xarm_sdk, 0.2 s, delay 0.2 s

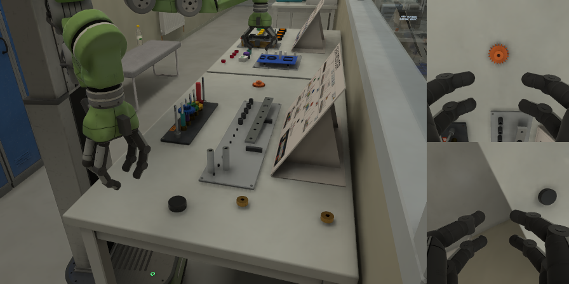R 277 -520 169, 0 0 -100, 59 81 0, 30, tips 18 -23 146, 18 23 147, -18 23 147, -18 -23 146. L 538 427 167, 1 0 -100, 98 -18 0, 52, tips 19 34 134, 18 -34 134, -18 -34 134, -18 34 134. Base. Camera 527 -1044 544, -11 86 -49, 99 12 -3
right.set_servo_cartesian([276.8, -520.2, 168.9, 179.8, -0.2, 143.6])
right.set_gripper_position(201)
right.move_thumb(18.5, -22.9, 146.3)
right.move_index(18.4, 22.9, 146.8)
right.move_middle(-18.4, 22.7, 146.5)
right.move_ring(-18.4, -22.7, 146.5)
left.set_servo_cartesian([537.6, 427.4, 167.3, 179.7, -0.2, 79.4])
left.set_gripper_position(354)
left.move_thumb(18.6, 34.3, 134.2)
left.move_index(18.4, -34.2, 133.9)
left.move_middle(-18.4, -34.5, 133.9)
left.move_ring(-18.4, 34.3, 133.7)
base.move(0.0, 0.0, 0.0)

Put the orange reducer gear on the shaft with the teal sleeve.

right.set_servo_cartesian([276.7, -515.7, 171.1, 180.0, 0.0, 143.6])
right.set_gripper_position(202)
right.move_thumb(18.5, -23.0, 146.2)
right.move_index(18.4, 23.0, 146.7)
right.move_middle(-18.4, 22.5, 146.6)
right.move_ring(-18.4, -22.8, 146.4)
left.set_servo_cartesian([537.6, 431.7, 165.3, 179.7, 0.0, 79.4])
left.set_gripper_position(352)
left.move_thumb(18.6, 34.6, 133.8)
left.move_index(18.4, -34.2, 133.8)
left.move_middle(-18.4, -34.3, 133.8)
left.move_ring(-18.4, 34.2, 133.5)
base.move(-0.4, 1.2, -0.1)
